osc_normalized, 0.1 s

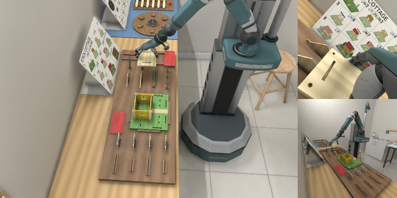R 68 -560 136, 0 -4 -100, -1 -100 4, 96, tips 0 -12 121, 21 111 121, 3 111 122. Base. Camera 1343 -486 1258, -65 -3 -76, -6 100 1

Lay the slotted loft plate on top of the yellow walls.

[0.000, 0.000, 0.000, 0.000, 0.000, 0.000, -0.93, 0.000, 0.000, 0.000, 0.000, 0.000, 0.000, 0.000, 0.000, 0.000, 0.184, 0.000, 0.001]
